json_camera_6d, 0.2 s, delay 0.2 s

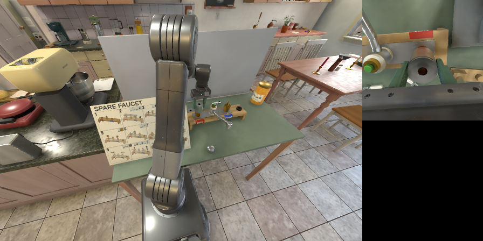R 116 -94 784, 0 70 72, -97 18 -17, 53. Base. Head -14 46. Camera 662, 0 -70 -72
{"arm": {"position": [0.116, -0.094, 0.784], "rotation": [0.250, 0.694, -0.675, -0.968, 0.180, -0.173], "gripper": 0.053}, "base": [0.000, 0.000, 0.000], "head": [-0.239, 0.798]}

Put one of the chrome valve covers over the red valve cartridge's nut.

{"arm": {"position": [0.116, -0.082, 0.798], "rotation": [0.250, 0.695, -0.674, -0.968, 0.181, -0.172], "gripper": 0.043}, "base": [0.000, 0.000, 0.000], "head": [-0.239, 0.798]}
